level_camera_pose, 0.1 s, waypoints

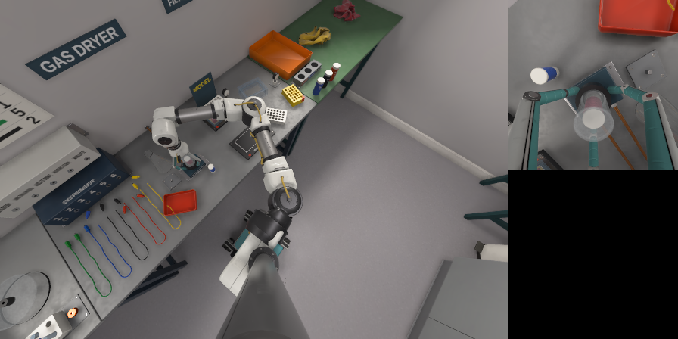R -338 836 355, 0 100 0, -97 0 25, 63, tips 0 -37 199, 33 19 199, -33 20 199. Camera 892, 0 93 36, 100 0 0
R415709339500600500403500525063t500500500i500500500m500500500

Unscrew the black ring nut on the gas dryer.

R415709339501600500400501493067t500498500i502501500m498501500
